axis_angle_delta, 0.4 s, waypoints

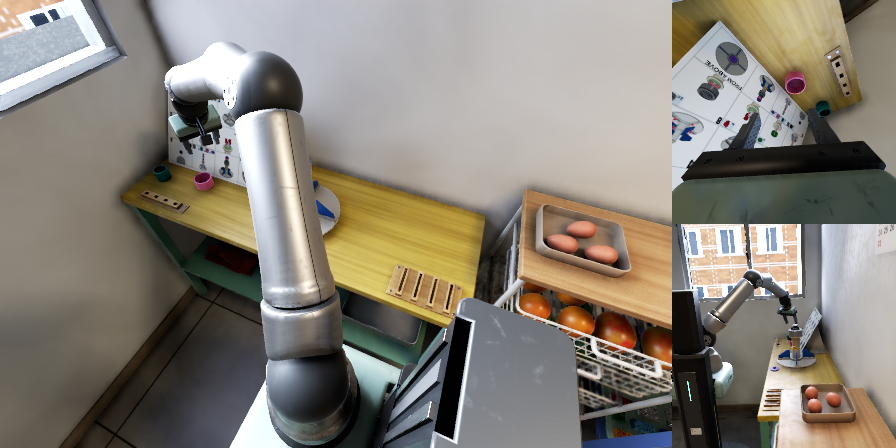R 592 -422 196, 35 -21 -91, 51 86 0, 68. Camera -37 80 711, 25 -58 -77, -92 -40 0

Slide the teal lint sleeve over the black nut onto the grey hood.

position: 13.6 1.0 -4.4; rotation: -0.52 -0.86 0.03 12.9
